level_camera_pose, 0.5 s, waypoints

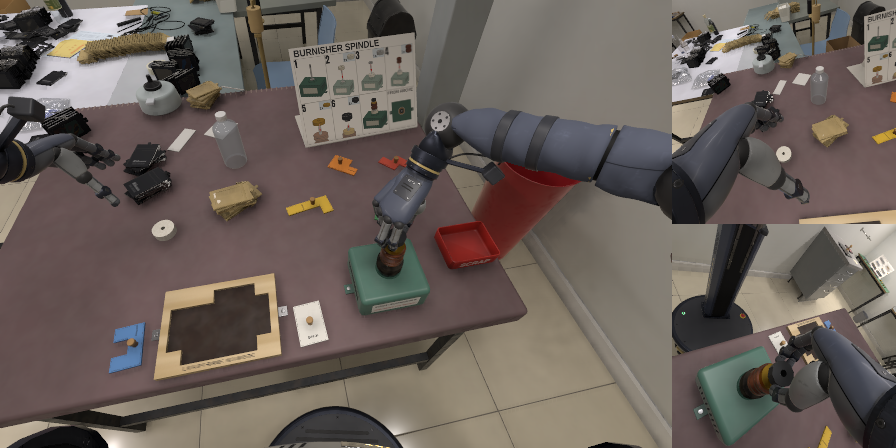R 120 509 348, -1 100 0, -69 0 -72, 30, tips 14 23 124, 24 67 125, 6 68 125, -10 43 56, -22 42 51. L -408 407 407, 39 91 17, 41 0 -91, 96, tips 15 12 123, 21 -106 124, 4 -106 125, -13 -107 122, -28 -104 102. Base. Head 2 53. Camera 715, 0 80 60, 100 0 0
R530627337499600500431500428030t500500500i500500500m500500500r500500500l500500500 L398602352539591517541500409096t500500500i500500500m500500500r500500500l500500500 B500500500 E500500

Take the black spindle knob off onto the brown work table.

R530627337500600500517500401016t501515496i499491498m500494498r500499501 E500499
